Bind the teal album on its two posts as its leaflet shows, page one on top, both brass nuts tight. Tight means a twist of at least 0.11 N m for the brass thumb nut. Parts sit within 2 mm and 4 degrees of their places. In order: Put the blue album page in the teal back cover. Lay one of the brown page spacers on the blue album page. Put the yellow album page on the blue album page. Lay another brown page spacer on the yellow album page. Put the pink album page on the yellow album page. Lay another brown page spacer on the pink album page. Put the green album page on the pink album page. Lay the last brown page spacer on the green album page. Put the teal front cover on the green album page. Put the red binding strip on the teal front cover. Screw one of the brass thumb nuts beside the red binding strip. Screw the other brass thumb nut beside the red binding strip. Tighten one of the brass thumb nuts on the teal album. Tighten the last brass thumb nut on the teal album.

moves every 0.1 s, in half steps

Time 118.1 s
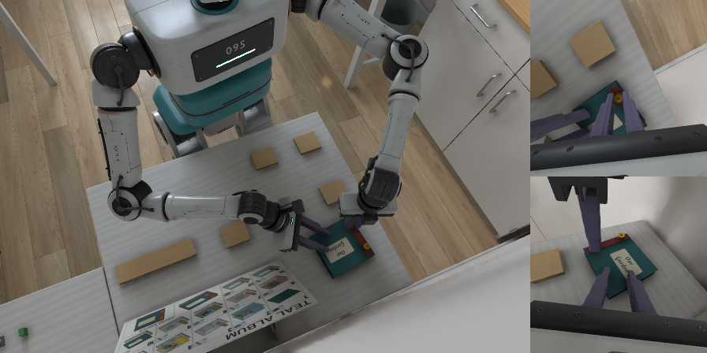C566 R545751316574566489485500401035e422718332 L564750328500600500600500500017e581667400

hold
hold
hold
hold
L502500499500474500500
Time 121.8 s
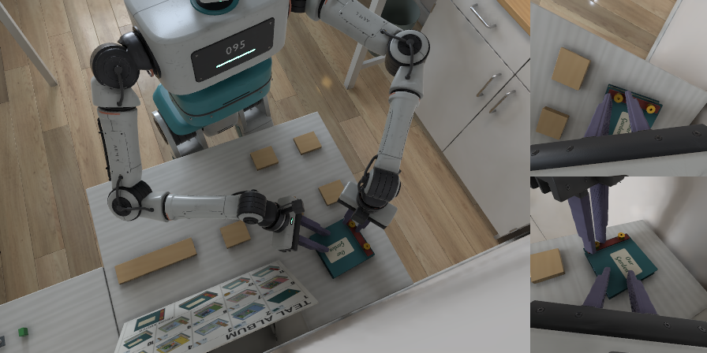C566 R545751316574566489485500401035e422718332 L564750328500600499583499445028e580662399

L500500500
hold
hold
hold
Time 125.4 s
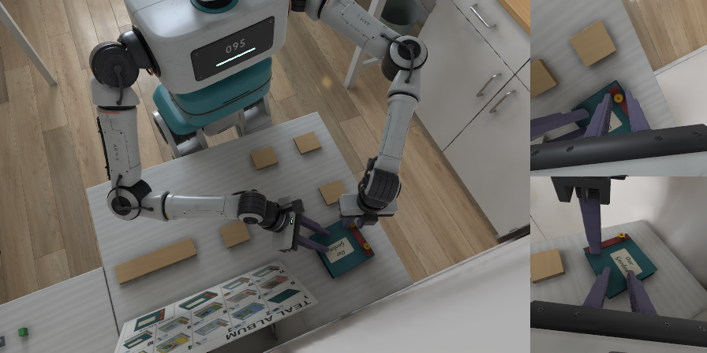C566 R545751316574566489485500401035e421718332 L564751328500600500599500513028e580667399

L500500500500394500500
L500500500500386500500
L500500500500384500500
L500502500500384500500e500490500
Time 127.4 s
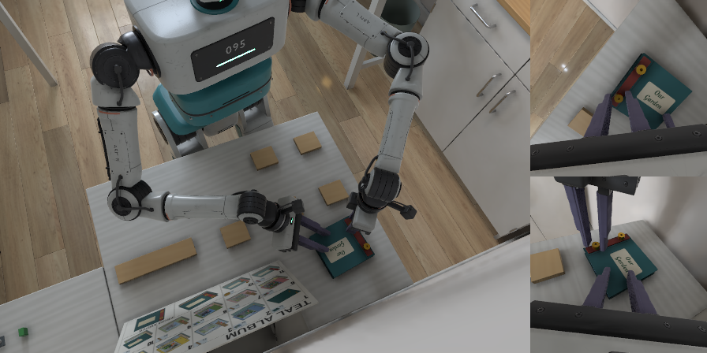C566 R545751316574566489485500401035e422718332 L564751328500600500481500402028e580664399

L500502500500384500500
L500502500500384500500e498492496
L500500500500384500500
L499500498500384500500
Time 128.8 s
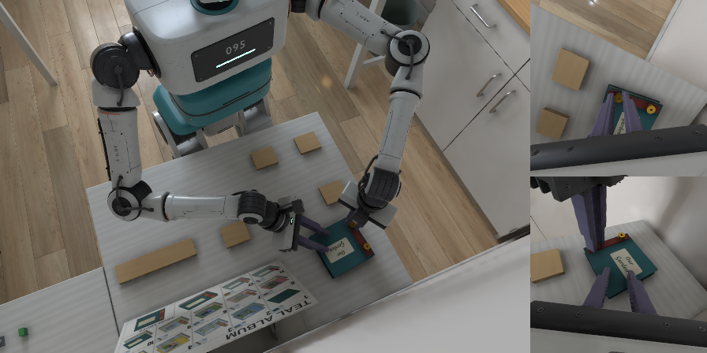C566 R545751316574566489485500401035e422718332 L564751328500600499583499445016e580662399

hold
L500500500500526500500
L500502500502572499500
L500502500502604499500
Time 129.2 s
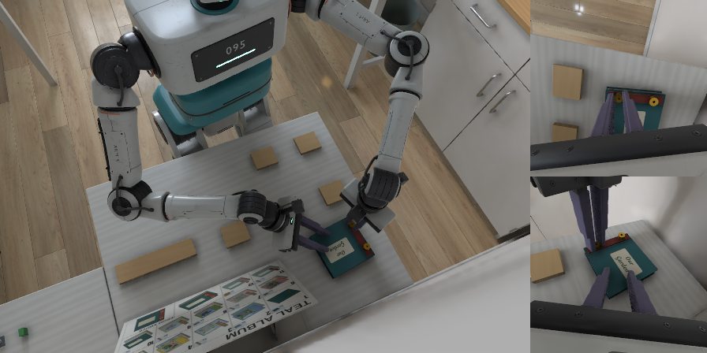C566 R545751316574566489485500401035e422718332 L564751328501600500559500419016e580663399

L500502500500614500500
L500502500501616502500
L500502500501616502500
L500502500500616500500
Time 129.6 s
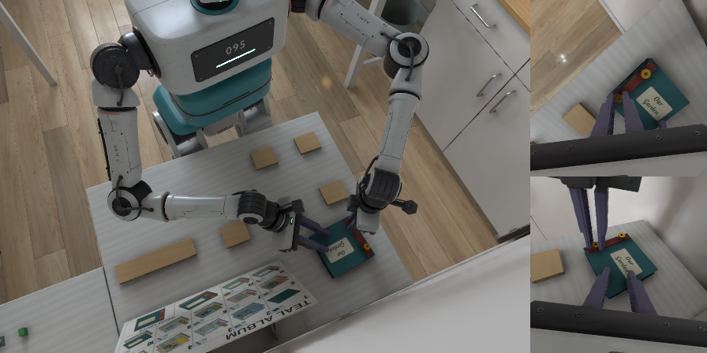C566 R545751316574566489485500401035e422718332 L564751328500600500475500403016e580664399

L500500500500616500500
L500500500500616500500e501496502
L500502500500616500500
L500502500500616500500
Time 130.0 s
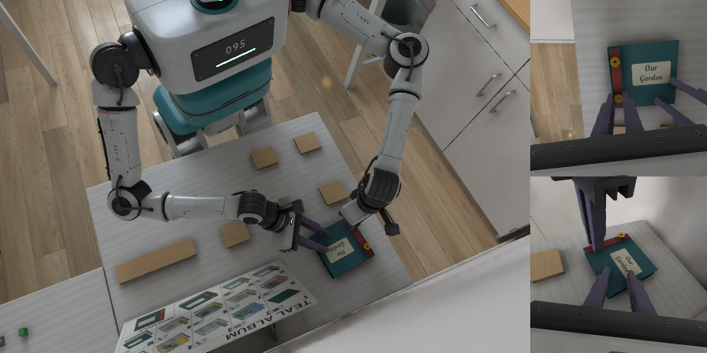C566 R545751316574566489485500401035e422718332 L564751328500600500410500457016e580664399

L500500500500616500500
L500500500500616500500
L500502500500616500500
L500502500500616500500
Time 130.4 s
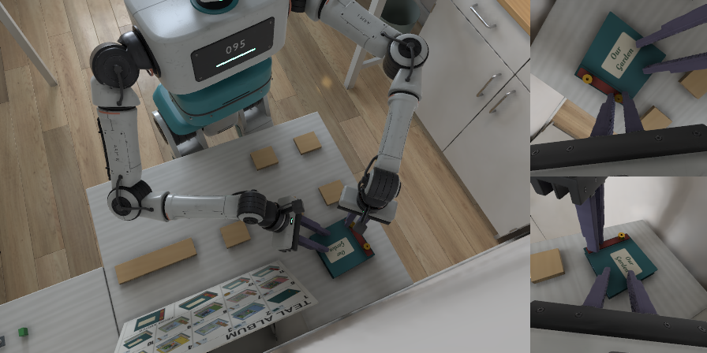C566 R545751316574566489485500401035e422718332 L564751328500600500409500543016e580665399

L500500500500616500500
L500500500500616500500
L500500500502616499500
L500502500502616499500
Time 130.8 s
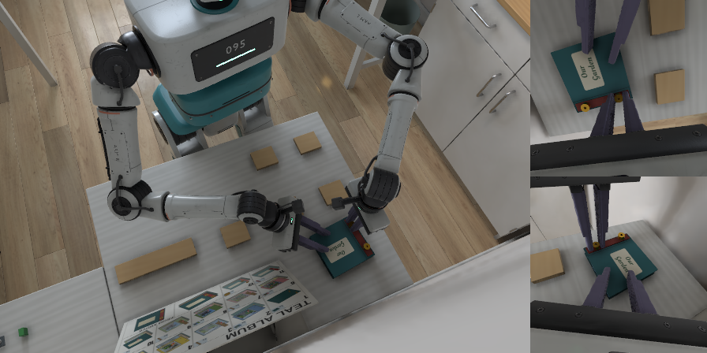C566 R545751316574566489485500401035e422718332 L564751328500600500465500594016e580666400

L500502500500616500500
L500502500501616502500
L500500500500616500500
L500500500500616500500
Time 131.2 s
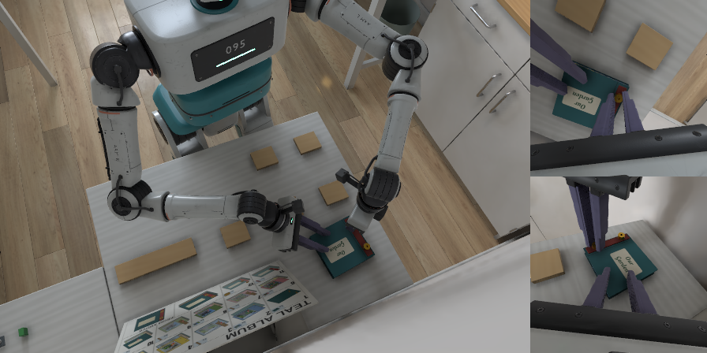C566 R545751316574566489485500401035e422718332 L564751328500600499559500581016e581667400

L500502500500616500500
L500502500502616499500e497496499
L499500498502616499500
L499500498500590500512
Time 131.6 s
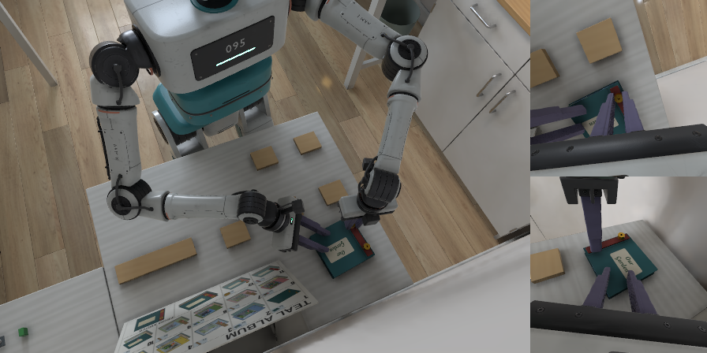C566 R545751316574566489485500401035e421717332 L564751328500600500598500517016e580667400

L499500498500542500500
L500500500500510500500
hold
L502500499500474500500
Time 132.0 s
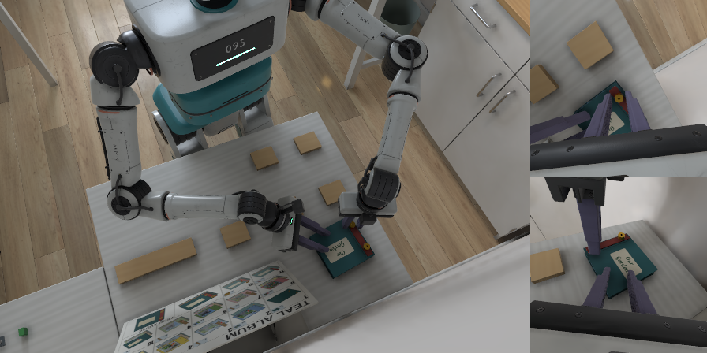C566 R545751316574566489485500401035e421718332 L564751328500600500600500498028e580667400

L502502499500426500500
L500502500500394500500
L500500500500386500500
L500500500500384500500
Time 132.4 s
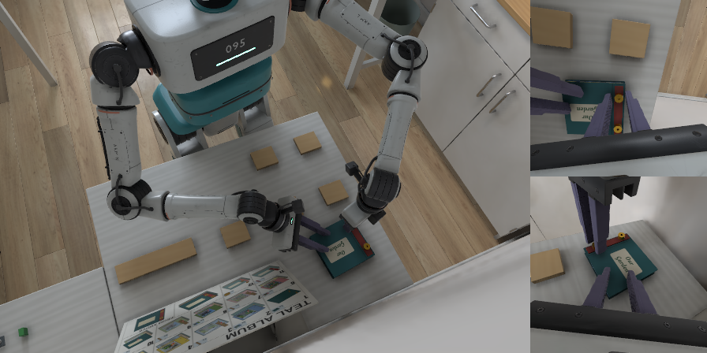C566 R545751316574566489485500401035e421718332 L564751328500600500571500570028e580667400

L502500499500384500500e501492497
L502500499500384500500
L499500498500384500500
L499498498500384500500
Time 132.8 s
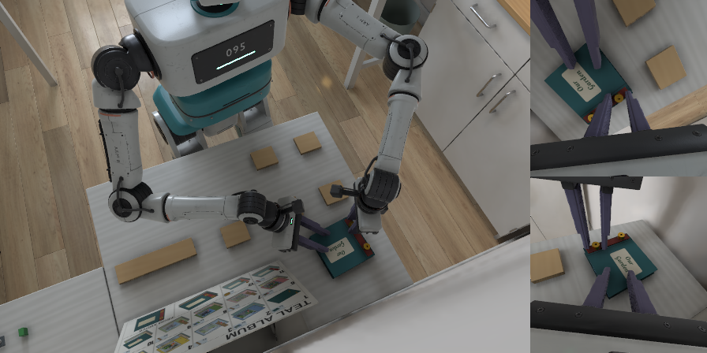C566 R545751316574566489485500401035e422719332 L564751328500600500491500600028e580666399

L500502500500384500500
L500502500500384500500
L500500500500384500500
L500500500500384500500
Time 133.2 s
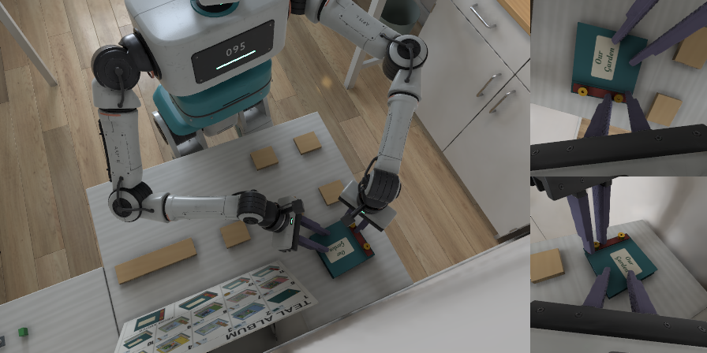C566 R545751316574566489485500401035e422719332 L564751328500600500417500556028e580666399

L502500499499384498500
L502500499499384498500
L500500500500386500500
L500502500500384500500e498492501
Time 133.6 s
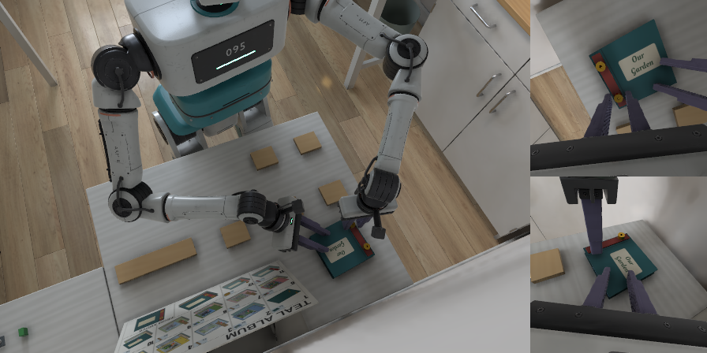C566 R545751316574566489485500401035e422719332 L564751328500600500404500473028e580666399

L500502500500384500500
L500500500500384500500
L500504500500384500500
L502500499499384498500
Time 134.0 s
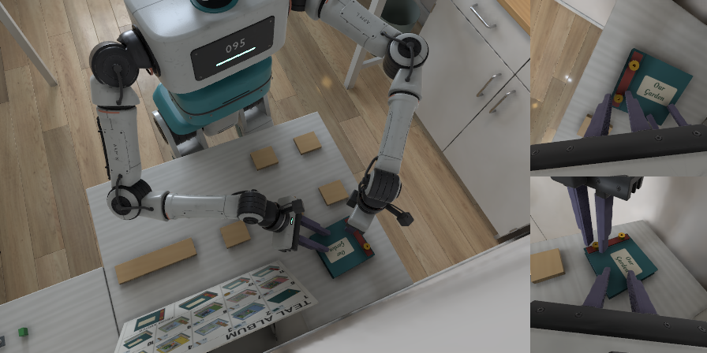C566 R545751316574566489485500401035e421718332 L564751328500600500450500413028e580665399

L500500500499384498500
L500500500500384500500e499490498
L500500500500384500500
L499498498500384500500
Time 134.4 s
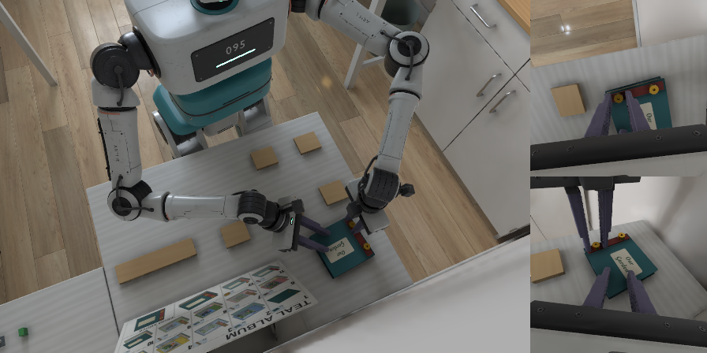C566 R545751316574566489485500401035e422718332 L564751328501600500545499411028e580663399

L500500500500386500500
L500502500500412500500
L500500500500456500500
hold
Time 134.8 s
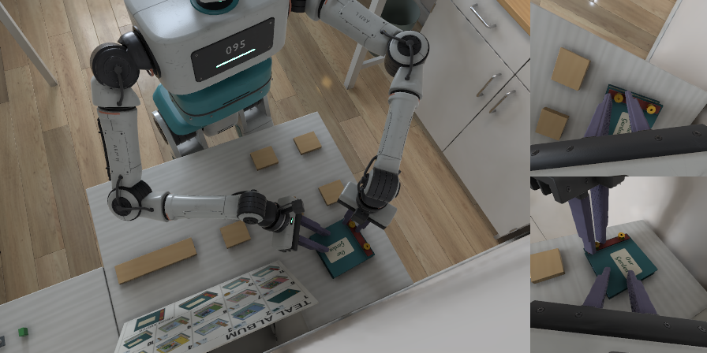C566 R545751316574566489485500401035e422718332 L564751328501600500583499445028e580662399

hold
hold
L500502500501500502472
hold
hold
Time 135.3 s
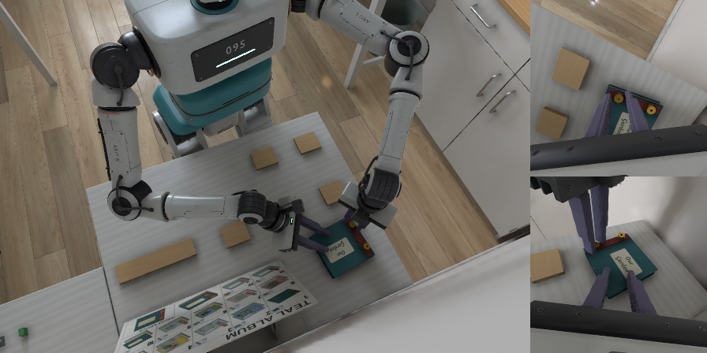C566 R545751316574566489485500401035e422718332 L564751328500600500584500445028e580663399

hold
hold
hold
L499500498500526500500
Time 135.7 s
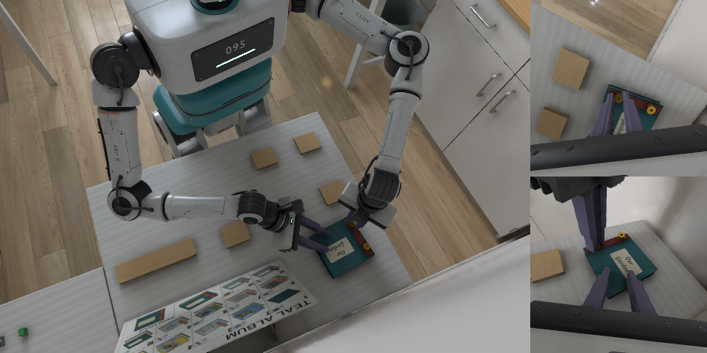C566 R545751316574566489485500401035e422718332 L564751328500600500582500443017e580663399

L499500498500570500500
L500500500500598500500
L502500499500608500500
L502500499500610500500
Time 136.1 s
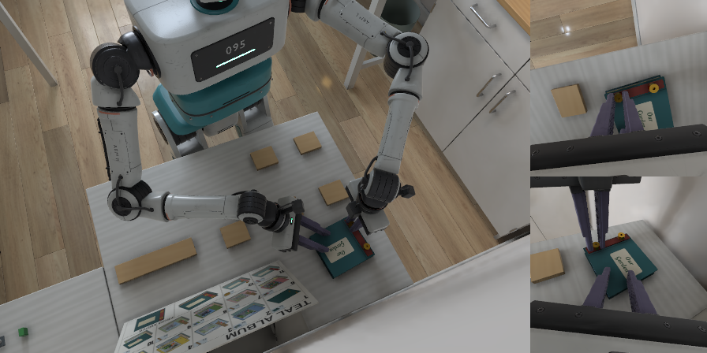C566 R545751316574566489485500401035e422718332 L564751328500600500523500403016e580664399

L502500499500608500500
L502500499500608500500
L502500499500610500500
L502500499500610500500
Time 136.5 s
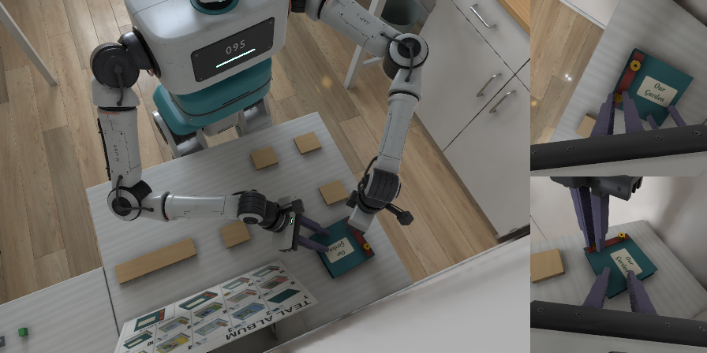C566 R545751316574566489485500401035e422718332 L564751328500600500444500417016e580665399

L500500500500610500500
L500500500500608500500
L499500498500608500500e499498498
L499500498501610502500
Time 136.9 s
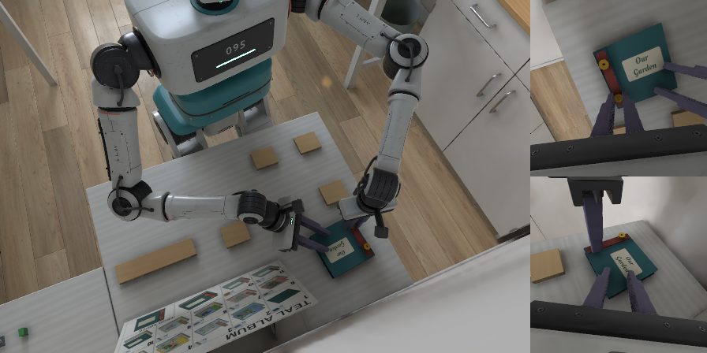C566 R545751316574566489485500401035e422719332 L564751328501600500403501475016e580665399

L499500498501610502500
L499500498500610500500
L500500500500610500500
L498500501501610502500
